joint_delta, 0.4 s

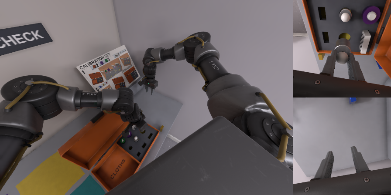R joints 99 35 -119 83 -67 10 25, 584 -334 162, 0 0 -100, 92 40 0, 40. L joints 92 -16 -108 99 -59 -10 -53, 370 -148 147, 6 -25 -97, 97 25 0, 25. Torso joints 861. Base. Head -30 48. Camera 119 -40 705, 58 -33 -74, -50 -87 0

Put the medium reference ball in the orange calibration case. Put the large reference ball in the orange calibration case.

R498500500499501499500500 L471486470456526489468475 T501 B500500500
